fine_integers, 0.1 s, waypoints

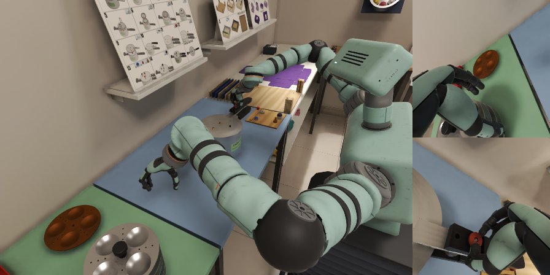R 603 -233 164, 0 0 -100, 87 -49 0, 8, tips 15 24 91, 15 52 91, 5 37 56. L 542 385 217, 0 1 -100, -91 -41 0, 59, tips 12 -4 104, 18 -75 105, 3 -76 105. Base. Camera 180 709 685, 45 -70 -56, -86 -51 -5
60326,-23269,16403,-27089,-15882,-59,832,1478,2364,9121,1546,5182,9140,526,3729,5640,54174,38463,21737,-26367,16982,24,5922,1250,-371,10407,1795,-7546,10526,329,-7561,10500,0,0,0

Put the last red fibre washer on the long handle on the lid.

60313,-23276,16308,-27037,-15770,18,428,1479,2632,9029,1575,4975,9052,527,3728,5651,54199,38381,21747,-26368,16983,26,5934,1271,-411,10421,1794,-7565,10525,332,-7579,10502,-58,-78,3
